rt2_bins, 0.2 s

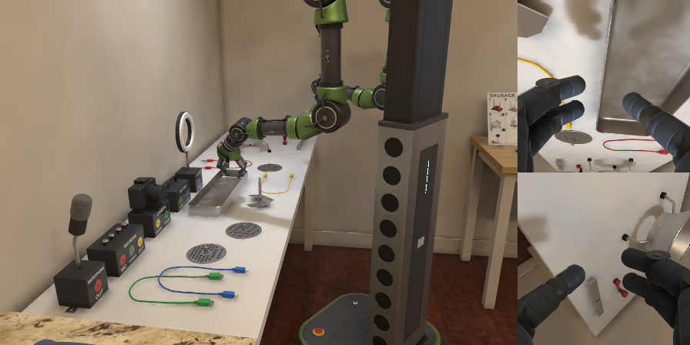R 551 -269 189, 70 1 -71, 66 37 65, 30, tips 0 -24 145, 12 23 146, -12 23 146. L 491 257 104, 24 -38 -89, 84 55 0, 31, tips 0 25 145, 12 -23 146, -12 -23 146. Base. Camera -756 1328 653, 68 -66 -32, -70 -71 -3

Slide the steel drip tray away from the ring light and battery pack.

0 128 128 128 128 128 128 193 128 128 128 128 128 128 128 128 128 135 118 110 128 128 128 191 128 128 128 128 128 128 128 128 128 128 128 128
